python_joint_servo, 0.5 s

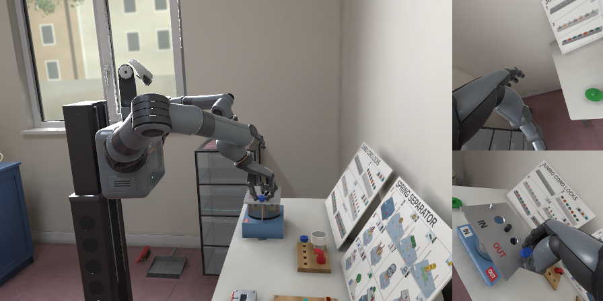R joints 114 78 -111 119 -100 44 -127, 509 -114 150, 0 0 -100, 96 30 0, 20, tips 17 28 123, 25 64 124, 6 65 125, -13 40 66. L joints 125 119 -116 127 -103 67 -131, 461 329 213, 0 0 -100, -96 -28 -1, 96, tips 17 32 109, 31 -126 110, 6 -127 111, -20 -126 107. Torso joints 580. Base. Camera 479 -1294 573, -7 97 -22, 100 6 -5
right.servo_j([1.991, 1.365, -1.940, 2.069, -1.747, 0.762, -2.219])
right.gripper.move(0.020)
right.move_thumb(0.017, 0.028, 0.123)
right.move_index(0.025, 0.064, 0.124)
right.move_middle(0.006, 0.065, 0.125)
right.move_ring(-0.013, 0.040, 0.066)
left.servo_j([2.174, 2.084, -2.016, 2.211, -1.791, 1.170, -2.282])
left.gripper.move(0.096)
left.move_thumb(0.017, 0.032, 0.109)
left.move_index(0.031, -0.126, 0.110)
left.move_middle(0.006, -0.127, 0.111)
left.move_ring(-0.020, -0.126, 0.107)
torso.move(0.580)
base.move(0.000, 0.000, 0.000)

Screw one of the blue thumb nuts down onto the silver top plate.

right.servo_j([2.030, 1.013, -1.873, 1.941, -1.772, 1.410, -1.159])
right.gripper.move(0.004)
right.move_thumb(0.018, 0.042, 0.120)
right.move_index(0.024, 0.056, 0.122)
right.move_middle(0.006, 0.057, 0.121)
right.move_ring(-0.013, 0.040, 0.062)
left.servo_j([2.174, 2.086, -2.015, 2.214, -1.791, 1.172, -2.281])
left.move_thumb(0.017, 0.032, 0.110)
left.move_index(0.031, -0.125, 0.110)
left.move_middle(0.006, -0.127, 0.112)
